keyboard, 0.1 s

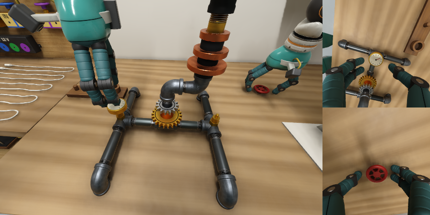R 359 248 357, 7 98 17, -94 1 34, 65, tips 0 -42 146, 12 41 147, -12 40 147. L -100 141 203, 0 100 -1, -16 1 99, 54, tips 0 36 145, 12 -35 147, -12 -35 147. Base. Head -16 44. Camera 269, 0 69 72, 100 0 0

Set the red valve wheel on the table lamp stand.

R> f1
